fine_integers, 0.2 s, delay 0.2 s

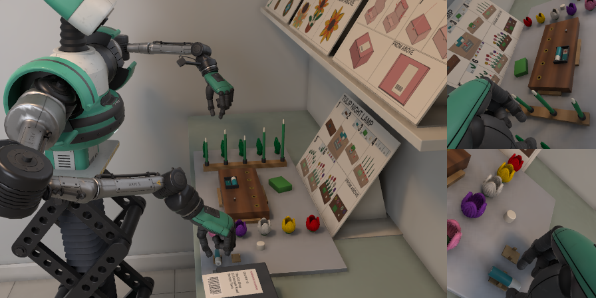R 387 -257 47, -1 0 -100, 99 13 -1, 15, tips 15 26 124, 15 68 126, 6 44 74, -10 40 66, -21 39 59. L 355 322 184, -6 -7 -100, -71 70 -1, 12, tips 15 -28 124, 15 -66 125, 6 -44 74, -10 -40 66, -22 -39 60. Base. Camera 456 -1187 723, -5 91 -40, 100 4 -2
38729,-25651,4674,-20677,-23573,30,1522,1502,2564,12392,1526,6809,12557,615,4362,7422,-971,4020,6615,-2090,3916,5949,35481,32226,18412,11844,-28219,628,1210,1492,-2760,12422,1512,-6579,12515,638,-4360,7444,-989,-4000,6606,-2173,-3938,5951,0,0,0

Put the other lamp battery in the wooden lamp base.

38695,-25657,2906,-20628,-23634,18,1537,1516,2507,12391,1530,6709,12553,604,4373,7444,-980,4028,6572,-2104,3922,5914,35485,32239,18434,11844,-28217,628,1233,1474,-2680,12460,1463,-6619,12527,629,-4348,7479,-975,-4069,6594,-2156,-3939,5962,4,2,1
